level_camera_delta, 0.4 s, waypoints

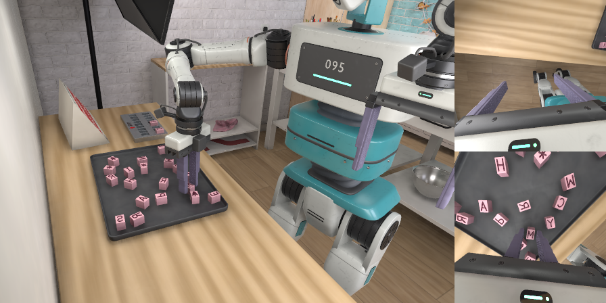R -77 501 721, 0 100 0, 55 0 84, 34. L 304 275 443, 0 100 0, -68 0 73, 128. Base. Camera 530, 3 48 88, 100 -6 0

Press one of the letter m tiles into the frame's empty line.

R500501500500500500466 L500500500500500500500 B499500500
